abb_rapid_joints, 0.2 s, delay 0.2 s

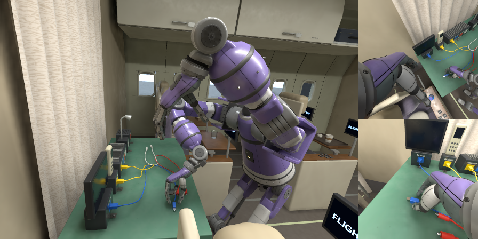R joints 131 14 -126 119 -146 71 -20, 498 40 29, 22 42 -88, 91 -42 3, 14, tips 15 26 125, 15 67 126, 6 43 74, -10 40 66. L joints 142 22 -59 40 84 -115 4, 568 191 415, -38 -2 -93, -85 40 34, 96, tips 15 12 123, 21 -106 124, 4 -106 125, -13 -107 122. Torso joints 399. Base. Camera 803 594 569, -46 -84 -29, -88 46 6
T_ROB_R: MoveAbsJ [130.6,14.1,-126.1,118.6,-145.6,71.3,-19.6], vmax, fine, tool0;
T_ROB_R: g_MoveTo 13.7;
T_ROB_R: Set_thumb [14.7,26.3,124.5];
T_ROB_R: Set_index [14.9,66.8,125.8];
T_ROB_R: Set_middle [5.9,43.0,73.8];
T_ROB_R: Set_ring [-9.8,40.1,66.0];
T_ROB_L: MoveAbsJ [142.2,22.2,-58.8,40.1,83.5,-115.3,3.5], vmax, fine, tool0;
T_ROB_L: g_MoveTo 96.0;
T_ROB_L: Set_thumb [15.1,12.0,123.1];
T_ROB_L: Set_index [21.1,-105.7,124.2];
T_ROB_L: Set_middle [4.0,-106.2,125.3];
T_ROB_L: Set_ring [-12.5,-106.9,121.5];
Set_torso [398.5];
Set_base [0.0,0.0,0.0];

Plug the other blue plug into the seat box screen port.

T_ROB_R: MoveAbsJ [128.7,13.7,-126.9,117.5,-147.5,71.3,-18.9], vmax, fine, tool0;
T_ROB_R: g_MoveTo 0.1;
T_ROB_R: Set_thumb [14.8,35.2,124.5];
T_ROB_R: Set_index [16.2,55.1,126.0];
T_ROB_R: Set_middle [5.7,43.1,74.0];
T_ROB_R: Set_ring [-9.8,40.9,65.3];
Set_base [0.2,-0.1,0.0];
